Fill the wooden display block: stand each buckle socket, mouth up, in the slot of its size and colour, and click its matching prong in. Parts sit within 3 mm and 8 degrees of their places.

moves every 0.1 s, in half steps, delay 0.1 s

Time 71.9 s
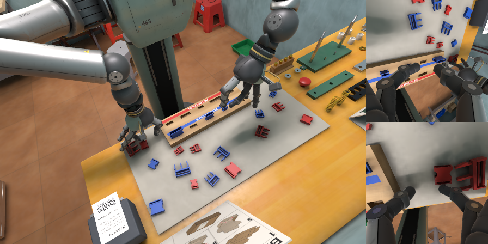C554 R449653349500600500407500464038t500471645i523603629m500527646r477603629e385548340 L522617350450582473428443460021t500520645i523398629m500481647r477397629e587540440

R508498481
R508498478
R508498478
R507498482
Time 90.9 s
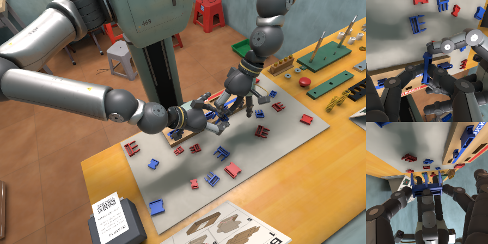C554 R513626345572557539452500588049t500466645i523580645m500533646r477584643e388564336 L518625346457587476423450460000t500507643i523405635m500492646r477403634e581541430

R456476472t500497500i500507496m500503500r500506496 L483496515503496500500t500474484i500507504m500543466r500507505
R440478459499500502500t500493500i500513493m500507500r500508495 L467492512516476500500i500507504r500507505
R430484450498500506500t500499500i500517489m500501500r500513491 L452490508530454501500i500507504r500504503
R420494437493502518500i500515489r500510493e479466514 L442490502541442500500i500507504r500504502
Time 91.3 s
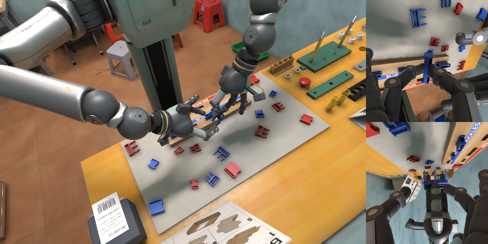C554 R502622337571558539453500588055t500463645i523588640m500536646r477588641e380562339 L513624348459588478429454447000t500507643i523413640m500493646r477410640e581540429

R416502432489502530500i500509493e495450509 L438492501545436495500i500507504m500542467r500501501
R416508426487504538500i500507494r500508493 L435494501544430490500
R414516425483508546500r500507494 L433494500545426485500i500504502r500502501
R415524423480510550500r500504497 L432498498542426483500r500501500
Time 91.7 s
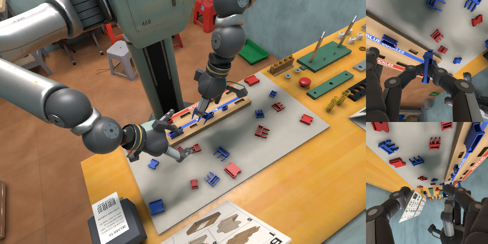C554 R483623322558575531456497590053t500464645i523600631m500535646r477597634e377553341 L500623348471595491465481408000t500507643i523420644m500493646r477412641e567538416

R417530422479510555500r500504496 L430502500539424480500
R421536426477510554500i500501499 L433510500533426478500m500542466r500502501e378490444
R429540432477510551500e568478486 L440516500529430477500i500501500r500505502e376484459
R437544441478510546500 L450522501521440481500e396498469
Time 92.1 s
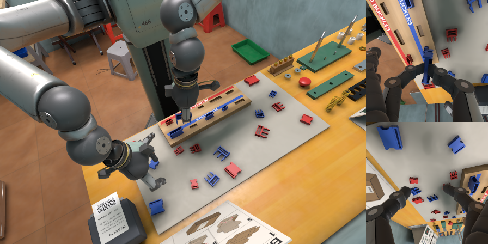C554 R465631304528595515465496593052t500464645i523602629m500534646r477601630e386544341 L485625348486599508519510402000t500507643i523421645m500493646r477414642e543536402

R445550450479510542500r500501499 L460528501513450484500e425518475
R462552464483506533500 L477532499508472491500r500504502e455526482
R478550477488504521500e535532485 L490530502503490497500
R490532490494502511500e514534489 L497518503
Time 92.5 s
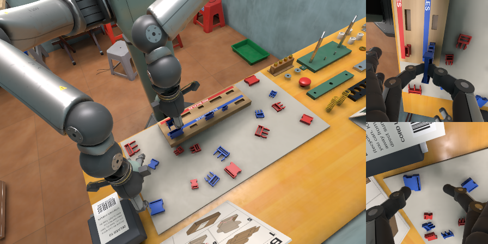C554 R454642294503600502471499596052t500464645i523602629m500534646r477602629e397543338 L477631348492599515548517414000t500507643i523422645m500493646r477420644e526538396

R496510499
L499498504
hold
hold
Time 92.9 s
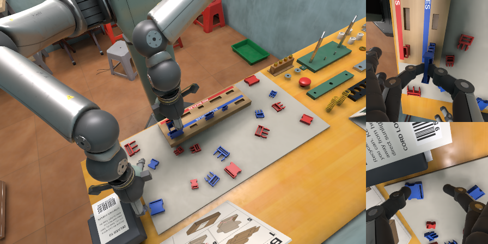C554 R453645293500600500472500596052t500464645i523603629m500534646r477602629e398547337 L477633348492599514548516414000t500507643i523422645m500493646r477422645e526540396

hold
hold
R502496504 L502498504
hold
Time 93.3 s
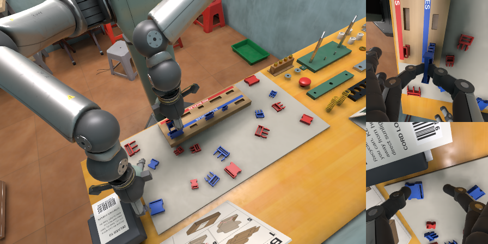C554 R453645293500600500472500596052t500464645i523603629m500534646r477602629e399547337 L477633348492599514548516414000t500507643i523422645m500493646r477422645e526540396

hold
hold
R502512501 L499502502500500503500
R503526500 L497506500502498504500
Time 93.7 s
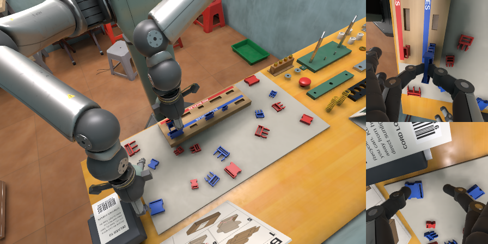C554 R453645293500600500472500596052t500464645i523603629m500534646r477602629e399547337 L477633348492599514548517414000t500507643i523422645m500493646r477422645e526540396

R503532500 L499508502
R502528501 L500508503502500501500
R500522503 L500510503
R502510504 L500510503
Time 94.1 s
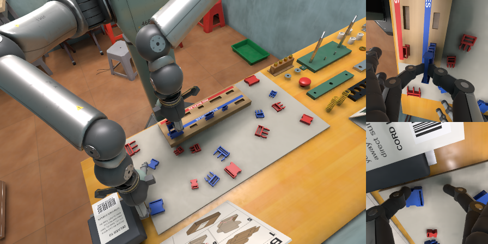C554 R454652292500600500471500596052t500464645i523603629m500534646r477602629e400551336 L477635347490598516548519414000t500507643i523422645m500493646r477422645e527542395

R509508508 L500506503
R520506511 L500502503
R527506511
R524504512t500499501
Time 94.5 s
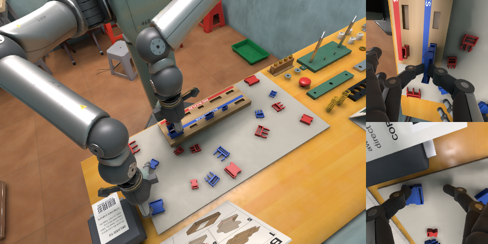C554 R456652293500600499472501596052t500465644i523603629m500534646r477602629e401551335 L476636348490598516548519414000t500507643i523422645m500493646r477422645e526543395

R515498510 Lt500475485m500543465
R506488505
R502478504t500500501
R500470503
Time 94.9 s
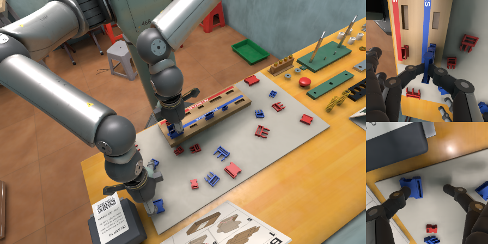C554 R459651294500600500472500596053t500464645i523603629m500534646r477602629e403551335 L477636347490598516548519414000t500507643i523422645m500493646r477422645e527543395

R499470504t500501500
R500472503
R500482503
hold
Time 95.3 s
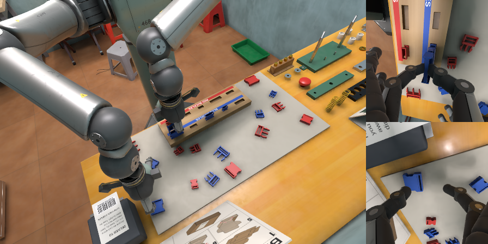C554 R459645294500600500471500596052t500464645i523603629m500534646r477602629e402548336 L477636348490598516548519414000t500507643i523422645m500493646r477422645e527543395

hold
R504488501500522500500
R506478499500546500500
R512472494500566500500e516498500
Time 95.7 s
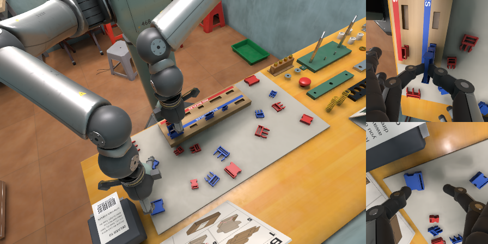C554 R459643294500600500483500598052t500464645i523603629m500534646r477602629e403548336 L477636347490598516548519414000t500507643i523422645m500493646r477422645e527543395

R519474487500580500500e528504497
R528478481500592500500e542508496
R533488478500594500500e555500499
R536494475500596500500
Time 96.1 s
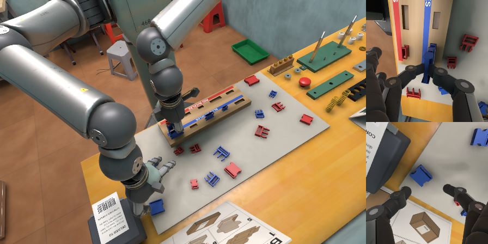C554 R464639290500600500543499590052t500464645i523603629m500534646r477602629e407548336 L477636347490598516548519414000t500507643i523422645m500493646r477422645e527543395

R535502477500594500500e560514500
R528514481500588500500e552522499
R523520485499576502500e544526500
R513524493497548500500
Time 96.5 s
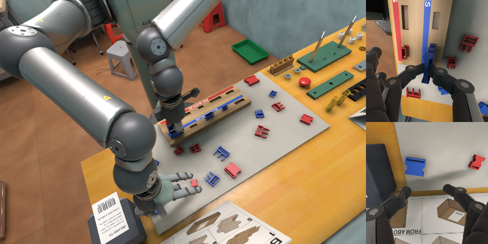C554 R470641285500600501590500544052t500464645i523603629m500534646r477602629e418550336 L477636347490598516548519414000t500507643i523422645m500493646r477422645e527543395

R507522498498520499500
R502512501500506500500
hold
hold
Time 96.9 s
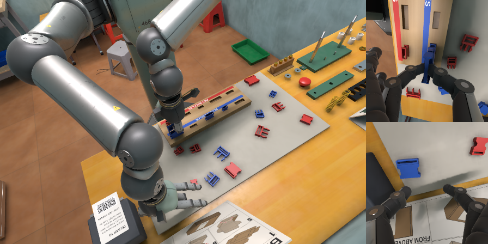C554 R472645283500600500596500529052t500464645i523603629m500534646r477602629e422554335 L477636347490598516548519414000t500507643i523422645m500493646r477422645e526543395

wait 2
Lm500543464
hold
R499496504
hold
R499498504
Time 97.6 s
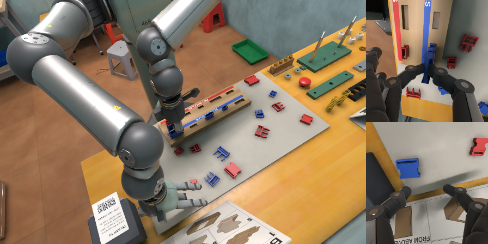C554 R472644284500600500596500529052t500464645i523603629m500534646r477602629e422554335 L477636347490598516548519414000t500507643i523422645m500493646r477422645e527543395

hold
hold
R499510504
R499524507
R499532507
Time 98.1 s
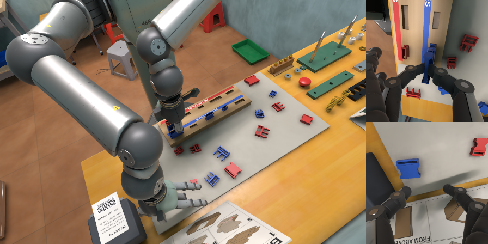C554 R472645284500600500596500529052t500464645i523603629m500534646r477602629e421554335 L477636347490598516548519414000t500507643i523422645m500493646r477422645e527543395

R498530506
R499520504
R499510507
R497508513
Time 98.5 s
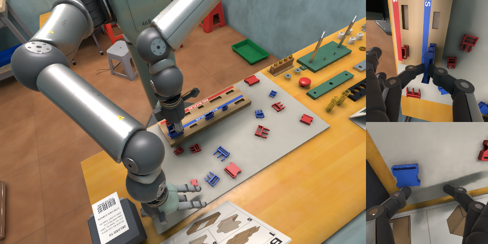C554 R471651284500600500596500529052t500465645i523603629m500534646r477602629e421558335 L477636347490598516548519414000t500507643i523422645m500493646r477422645e527543395

R494508523
R492506529
R490506531
R492506529
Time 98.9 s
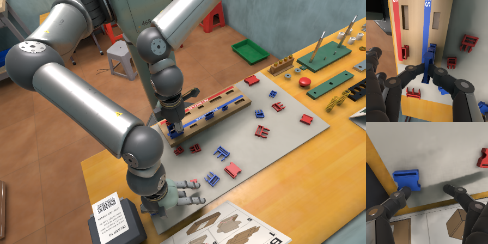C554 R471652287499600499596501529052t500465645i523603629m500534646r477602629e418557334 L477636348490598516548519414000t500507643i523422645m500493646r477422645e526543395

R493506531t500499500
R492506532
R490504531
R490504531 Lt500475486m500543463
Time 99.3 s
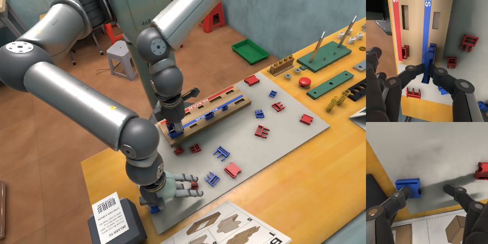C554 R469652293499600499596501529052t500464645i523603629m500534646r477602629e413557334 L477636347490598516548519414000t500507643i523422645m500493646r477422645e526543395

R490504531
R490504531
R492502529t500500501
R495496522
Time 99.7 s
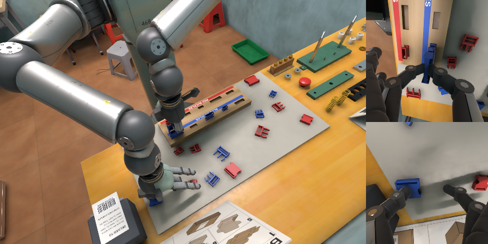C554 R467652298499600499596501529052t500464644i523603629m500534646r477602629e408556334 L477636348490598516548519414000t500507643i523422645m500493646r477422645e527543395

R494486511500500497500
R484474507494500495500
R471468513487502494500
R462474515484502495500
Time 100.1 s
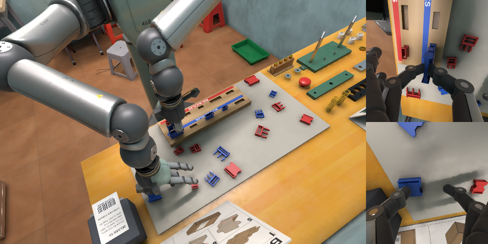C554 R465649300501600498596500530052t500464645i523603629m500534646r477602629e402555335 L477636347490598516548519414000t500507643i523422645m500493646r477422645e527543395

R461484517484500495500e437488514
R476492511490500497500e464492509
R493496505
hold
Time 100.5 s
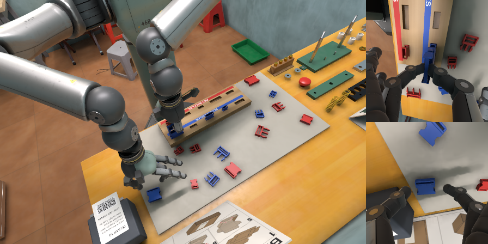C554 R458646303505599487596499529052t500464645i523603629m500534646r477602629e390553337 L476636348490598516548519414000t500507643i523422645m500493646r477422645e527543395

hold
hold
hold
R502506491499508502500 L500508503
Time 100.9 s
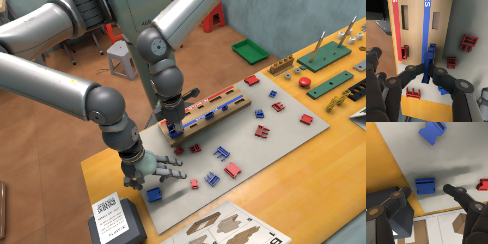C554 R458646303504599487596500529052t500464645i523603629m500534646r477602629e390553337 L477636347490598516548519414000t500507643i523422645m500493646r477422645e527543395

R506514479499516502500 L502516501
R509518474500518500500 L503520503
R507518475500518500500 L502520504
R503524487498512499500 L500518503
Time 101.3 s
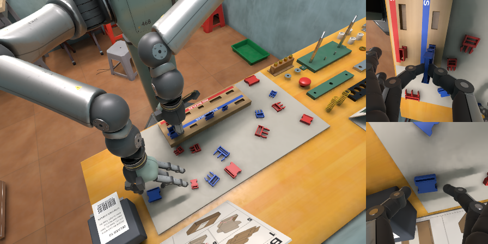C554 R459649299503599487598500520052t500464645i523603629m500534646r477602629e393554336 L477639347490598516548519414000t500507643i523422645m500493646r477422645e527545394

R501528498 L499516504
R500524503 L499518504
R502514501t500502500m500498500 L499522504
Rt500506500m500495500 Lt500473482m500542467
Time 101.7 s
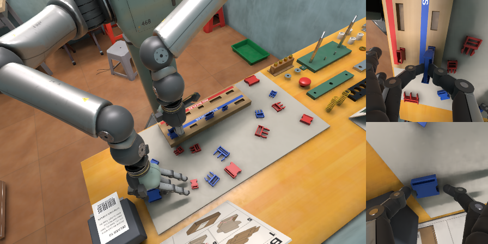C554 R459654297502599486599500515052t500464645i523603629m500534646r477602629e395558335 L477641347490598515548518414000t500507643i523422645m500493646r477422645e527546394

Rt500509500m500492500 L500518503
Rt500506500m500495500 L500510503
R503502500500500500500t500506499m500495500 L499502504
Rt500506499m500495500 L499496504
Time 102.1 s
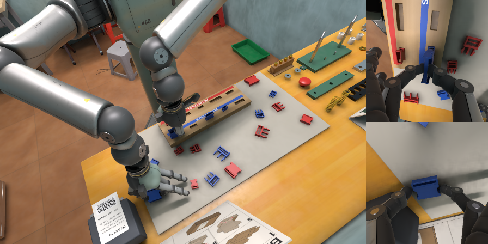C554 R459655297502599486599500515044t500466646i523603629m500528647r477602629e395558335 L477641347490598516548519414000t500507643i523422645m500493646r477422645e526546394

L500492503
R500500503 L500492503
R500498503i500499501m500495499r500500501
R500492503t500509498i500496504m500487496r500497503
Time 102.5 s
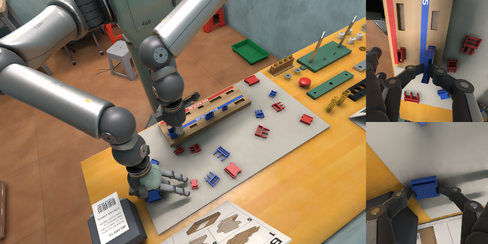C554 R459655296502599486599501515040t500468645i523603629m500526647r477602629e396558335 L477641347490598516548519414000t500507643i523422645m500493646r477422645e526546394

R500486503t500515496i500494505m500478492r500494505
R500478503t500515496i500494505m500478492r500494505
R500474503t500511497i500494505m500485496r500494505
R500474503t500507498i500494505m500491498r500494505
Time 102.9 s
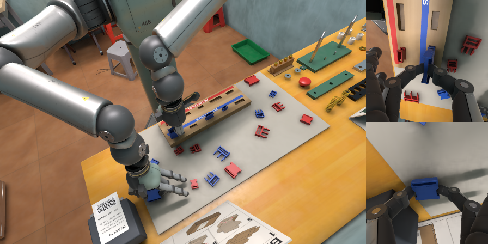C554 R459652296502599486599500515035t500470645i523597634m500523646r477598633e395557335 L477641347490598516548519414000t500507643i523422645m500493646r477422645e527545394

R500478503t500507499i500493505r500493505
Rr500493505
Rr500493504
R500498503i500495503r500493504
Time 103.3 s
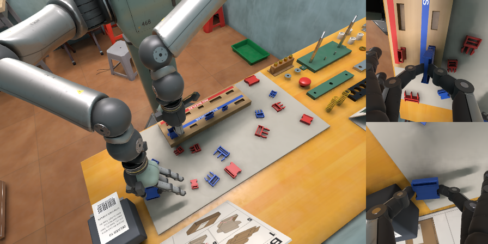C554 R459648296502599486599500515036t500470645i523590639m500524646r477591638e394555336 L477641347490598516548519414000t500507643i523422645m500493646r477422645e527545394

Ri500494503
Rr500494503
Ri500496502r500495503 L502502504
Ri500495502r500495502 L500504503t500479488m500534477
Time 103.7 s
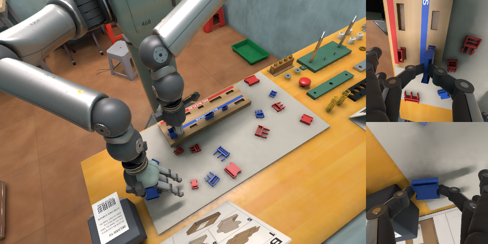C554 R459648296502599486599500515036t500470645i523584642m500524646r477584642e394555336 L477641347490598516548519414000t500507643i523422645m500493646r477422645e527545394

L500504503t500493496m500513494
Ri500495502 L500502503t500501500m500500501
Rr500498501 Lm500499500
Lt500501500
